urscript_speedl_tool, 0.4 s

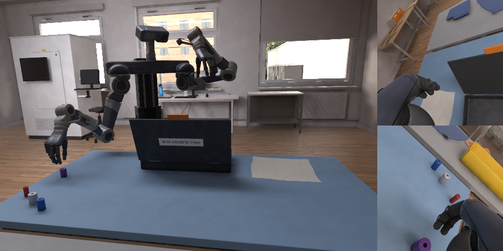R -599 383 1108, 0 100 1, -6 1 -100, 35, tips 15 22 124, 24 72 125, 6 72 125, -10 40 66, -21 39 59. L 71 26 1279, 0 100 0, -41 0 91, 96, tips 15 12 123, 21 -106 124, 4 -106 125, -13 -107 122, -28 -104 102. Base. Camera 470, -1 21 98, 100 3 0

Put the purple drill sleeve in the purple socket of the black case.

speedl(in_tool([-0.002, 0.002, 0.032, -0.01, 0.01, 0.02]), a=5) # right
rq_move(162) # right
set_thumb([0.000, 0.000, 0.000]) # right
set_index([0.000, 0.000, 0.000]) # right
set_middle([0.000, 0.000, 0.000]) # right
set_ring([0.000, 0.000, 0.000]) # right
set_little([0.000, 0.000, 0.000]) # right
speedl(in_tool([0.000, 0.000, 0.000, 0.00, 0.00, 0.00]), a=5) # left
rq_move(0) # left
set_thumb([0.000, 0.000, 0.000]) # left
set_index([0.000, 0.000, 0.000]) # left
set_middle([0.000, 0.000, 0.000]) # left
set_ring([0.000, 0.000, 0.000]) # left
set_little([0.000, 0.000, 0.000]) # left
set_base([0.000, 0.000, 0.000])
